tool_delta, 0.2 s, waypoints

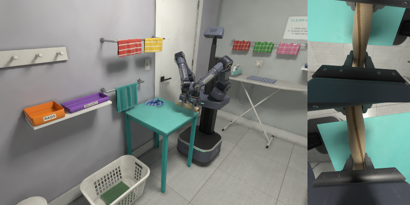R 307 713 1562, 0 100 0, -70 1 -72, 31. L 392 714 1478, 0 100 0, 70 0 71, 30. Base. Camera 796, 0 40 92, 100 -1 0

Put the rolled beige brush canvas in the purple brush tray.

R500500500500500500496 L500500500500500500496 B497502500
